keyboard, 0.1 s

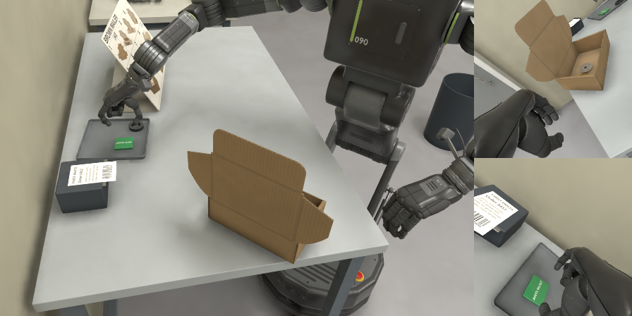R -309 661 911, 1 100 0, -98 1 -18, 41, tips 15 9 117, 15 85 118, 6 43 74, -10 40 66, -21 39 59. L 369 613 521, -10 99 -2, 97 11 21, 21, tips 15 -29 124, 21 -65 125, 4 -65 125, -12 -66 121, -27 -68 109. Base. Camera 1551, 3 65 76, 100 -4 0

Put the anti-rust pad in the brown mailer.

R> a1 w1
